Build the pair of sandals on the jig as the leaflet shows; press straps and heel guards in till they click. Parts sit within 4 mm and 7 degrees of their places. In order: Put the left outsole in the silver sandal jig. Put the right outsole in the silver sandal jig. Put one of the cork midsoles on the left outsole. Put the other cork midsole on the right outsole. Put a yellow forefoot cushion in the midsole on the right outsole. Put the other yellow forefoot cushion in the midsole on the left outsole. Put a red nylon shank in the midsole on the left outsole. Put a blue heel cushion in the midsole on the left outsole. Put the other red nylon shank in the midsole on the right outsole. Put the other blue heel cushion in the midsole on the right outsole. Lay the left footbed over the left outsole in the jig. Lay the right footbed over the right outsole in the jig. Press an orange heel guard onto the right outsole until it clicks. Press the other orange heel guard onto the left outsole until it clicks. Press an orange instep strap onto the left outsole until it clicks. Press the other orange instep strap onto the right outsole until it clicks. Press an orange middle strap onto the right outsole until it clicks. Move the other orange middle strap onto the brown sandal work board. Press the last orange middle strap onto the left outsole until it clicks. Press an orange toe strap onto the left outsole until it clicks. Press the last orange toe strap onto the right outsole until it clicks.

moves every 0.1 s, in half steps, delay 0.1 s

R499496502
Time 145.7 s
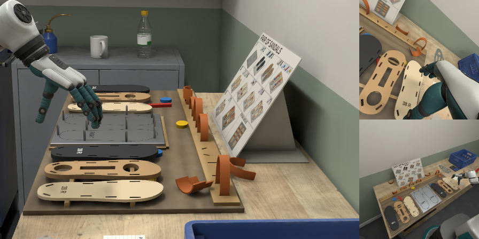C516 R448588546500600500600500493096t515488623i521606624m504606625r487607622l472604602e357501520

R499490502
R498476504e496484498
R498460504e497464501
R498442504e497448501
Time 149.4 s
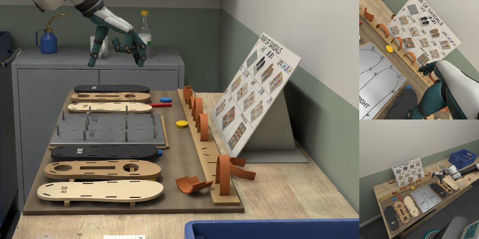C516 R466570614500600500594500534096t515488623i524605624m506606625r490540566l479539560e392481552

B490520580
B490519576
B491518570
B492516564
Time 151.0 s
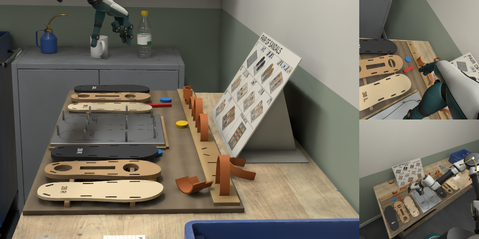C516 R455570683500600500572500569096t515488623i524605624m506606625r490540567l479539560e413481599

R491536569500476500500t500503501i500498501m500497500r500500499l501500500
R491536574501476498500
R491534571501476498500r500500501
R490530557502478501500
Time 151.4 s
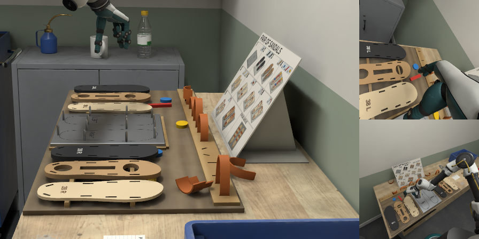C516 R454577695501600500561500579096t515491624i524603625m506603625r490540566l479539559e415477615

R491520538502484501500
R492510516500492500500
hold
hold
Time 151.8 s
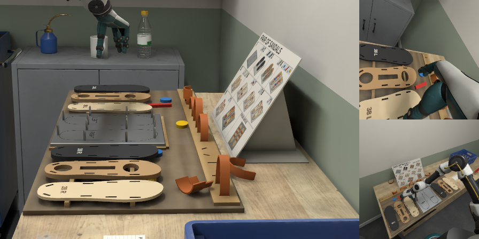C516 R453581702501600499553500585096t515491624i524603625m506603625r490540566l479539560e417479627

hold
hold
R498496499
hold
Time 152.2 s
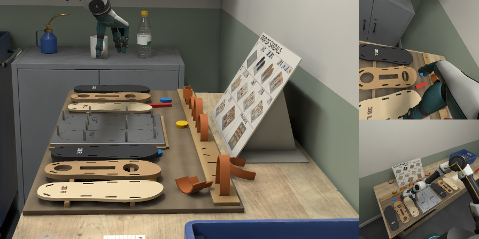C516 R453581702500600500553500585096t515491624i524603625m506603625r490540566l479539560e417479627

hold
R497498501
hold
hold
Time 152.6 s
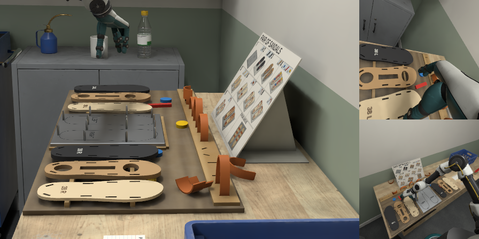C516 R453581702500600500553500585096t515491624i524603625m506603625r490540566l479539560e417479627

R496496500500500500500
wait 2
R498496499
hold
R498498499498500499500
hold
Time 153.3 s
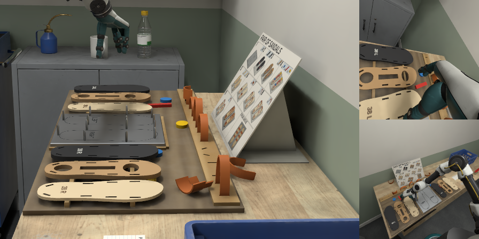C516 R453581702500600500553500585096t515491624i524603625m506603625r490540566l479539560e417479627

hold
R496496500
R496496500500500500500
hold
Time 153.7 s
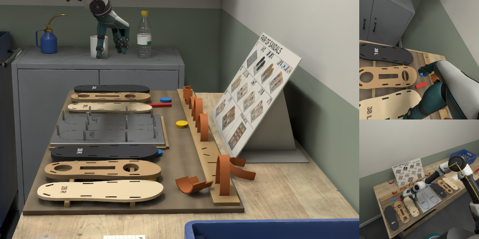C516 R453581702500600499553501585096t515491624i524603625m506603625r490540566l479539560e417479627

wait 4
R499494497
R502492496
R505490494503500499500
R508488493504502497500
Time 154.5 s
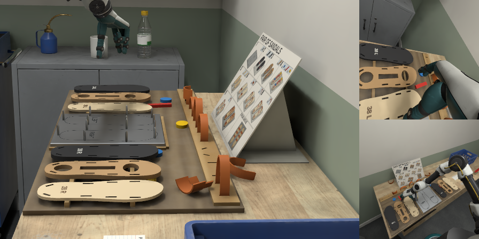C516 R453581702500600499553500585096t515491624i524603625m506603625r490540566l479539560e417479626

R510486489506502496500
R512484488506500496500
R514482485506500496500
R518480482508500497500
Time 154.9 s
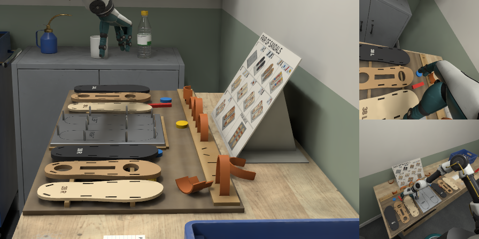C516 R456579700502600503554497584096t515491624i524603625m506603625r490540566l479539560e418480622

R518478480509502495500
R521478479509502495500
R523478475510502494500
R524476474512502494500
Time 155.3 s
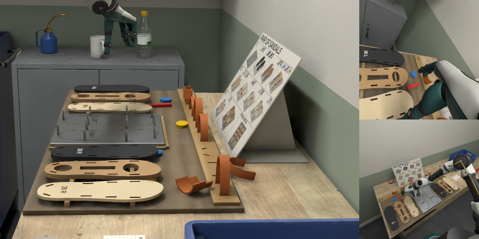C516 R460576697505600508554491584096t515491624i524603625m506603625r490540566l479539560e418482614

R523476471512502494500
R524476469512502494500
R524478467514504493500
R523478467515504492500
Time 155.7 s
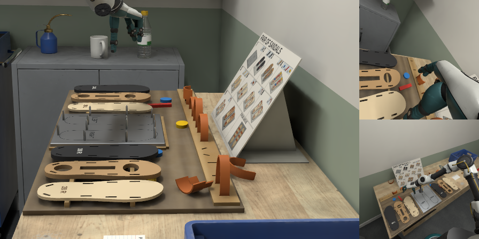C516 R466572692508598516555482582096t515491624i524603625m506603625r490540566l479539560e418487604

R523480467515504492500
R524482465515504492500e485560429
R522486464515504492500
R520488463516504490500
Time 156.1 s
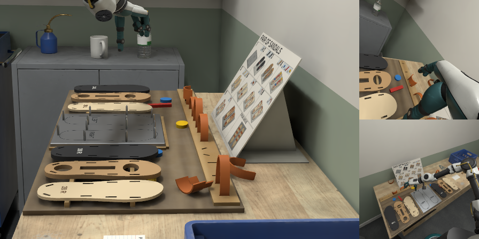C516 R471568686514596525556471578096t515491624i524603625m506603625r490540566l479539560e416496591

R520490463516504490500
R518492467518504491500
R515496469518504491500
R513500473519504489500e471600453
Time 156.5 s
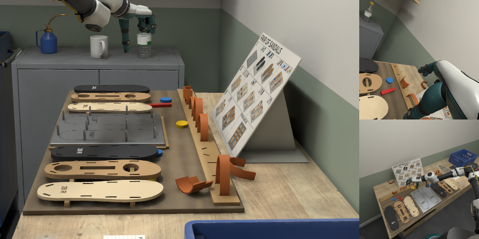C516 R476567679520592535556460573096t515491624i524603625m506603625r490540566l479539560e413508580

R511504477519504489500
R509508482520506490500
R508510484520506490500
R504512491518506491500
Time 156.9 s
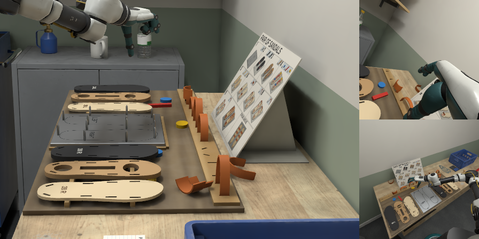C516 R479568674527585546555447565096t515491624i524603625m506603625r490540566l479539560e407527572

R504512497518504491500
R500514504520506492500e462616511
R499518511521506492500
R502510519524512500500
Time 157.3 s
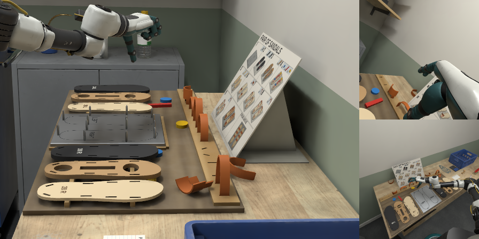C516 R480570673533577555554437556096t515491624i524603625m506603625r490540566l479539560e402546571

R514510518529522523500
R524504516533530551500
R523500513529530569500
R510502511525526578500
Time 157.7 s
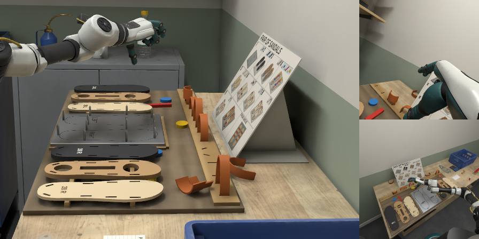C516 R482572677531570564568436536096t515491624i524603625m506603625r490540566l479539560e396565579

R491504514519522580500
R474504517514516582500
R461504521508510577500
R450504525502504570500
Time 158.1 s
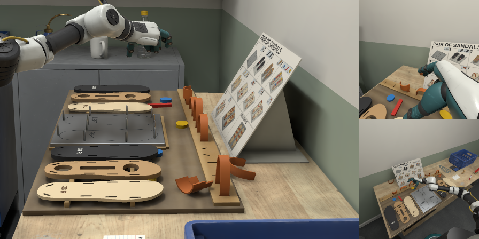C516 R481574679504570571596477517096t515491624i524603625m506603625r490540566l479539560e401564583

R453508529494496555500
R467512531484484528500
R490518535480474499500
R506524538479470479500
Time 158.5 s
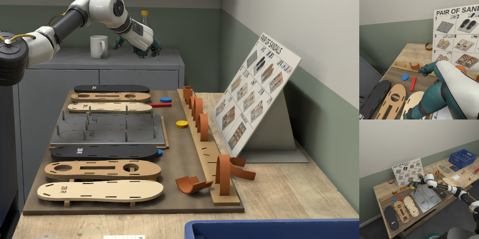C516 R472575684477568569597514519096t515491624i524603625m506603625r490540566l479539560e404567591

R511526543478468472500
R506524547478468472500
R501520554479468474500
R494516559481468475500
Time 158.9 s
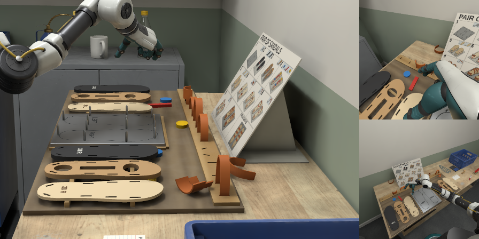C516 R473581691475580554593503538096t515491624i524603625m506603625r490540566l479539560e405576610

R488514563480466477500
R481510564482464478500
R477504567481462480500
R473498567483462481500
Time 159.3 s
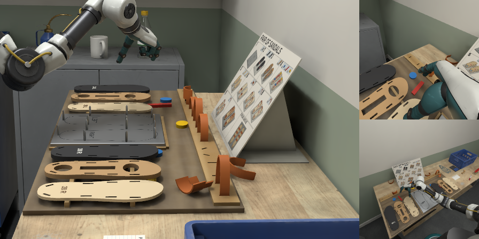C516 R472585702477590538582496558096t515491624i524603625m506603625r490540566l479539560e404580630

R470494568484462481500
R466492566484462481500
R465488563486462482500
R462484562488462483500
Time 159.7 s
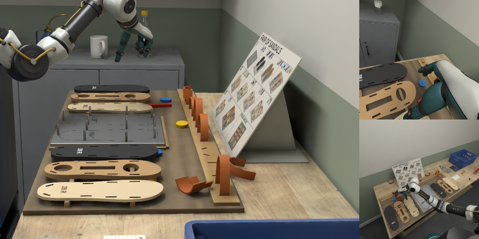C516 R467585714481596522564494577096t515491624i524603625m506603625r490540566l479539560e402579647

R461482559488464483500
R463480555489466486500
R462478551491468487500
R465478545493470488500
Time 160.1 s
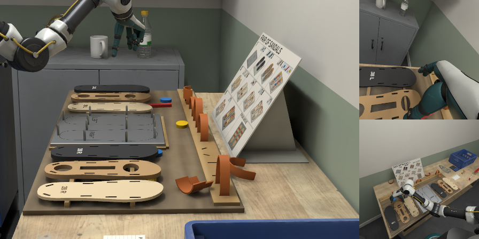C516 R460583725488599511543495590096t515491624i524603625m506603625r490540566l479539560e399576661

R465478541493472488500
R468478538492474489500
R470478535494478490500
R473482529495480491500
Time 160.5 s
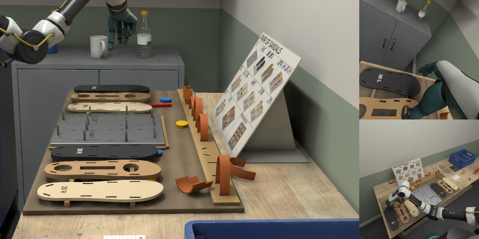C516 R455579733494600504524498597096t515491624i524603625m506603625r490540566l479539560e396571671

R475484524497482492500
R480486519496486494500
R484486515497490496500
R489490510497494496500
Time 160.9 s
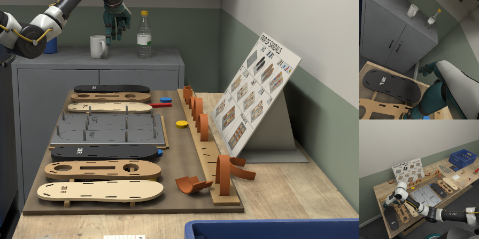C516 R450577738499600501512499599096t515491624i524603625m506603625r490540566l479539560e394569676

R491492505499496497500
hold
hold
hold
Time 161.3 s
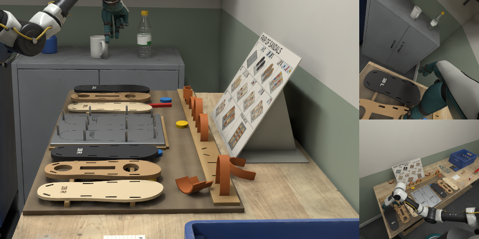C516 R449576739501600500509500600096t515491624i524603625m506603625r490540566l479539560e393568678

hold
hold
R496496500
R493494501
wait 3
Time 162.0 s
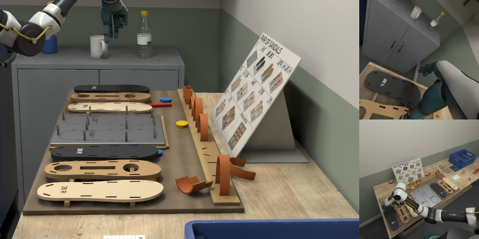C516 R449576739501600500509500600096t515491624i524603625m506603625r490540566l479539560e393568678

R498520508500496500500t500499500i500501500m500501500
R499546517500492500500
R497578530500488500500
R498596537500486500500
R498606541500484500500
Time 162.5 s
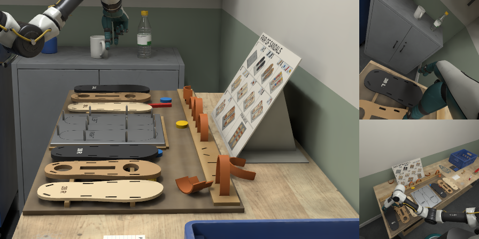C516 R449584742500600500505500600096t515490624i524603625m506604625r490540566l479539560e392569678

R499604539500484500500
R498586532503488499500
R497564525503492499500
R498534514501494498500
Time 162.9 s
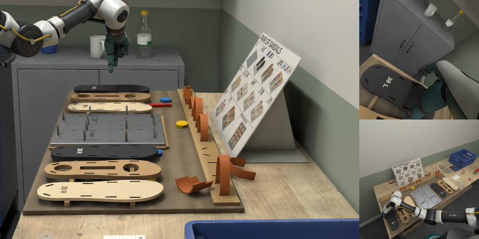C516 R449604749499600499495501600096t515490624i524602625m506604625r490540566l479539560e391568679

hold
R497498501501500498500
hold
hold
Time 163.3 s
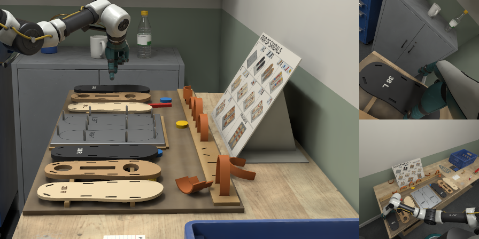C516 R449608751500600500493500600096t515490624i524602625m506604625r490540566l479539560e391567680

R497518501
R497540501
R497552501
R498544499
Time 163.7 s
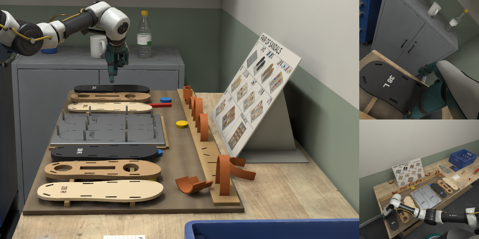C516 R449612751500600500493500600096t515490624i524602625m506604625r490540566l479539560e391568679

R498534499
R496526498
R496514500
hold
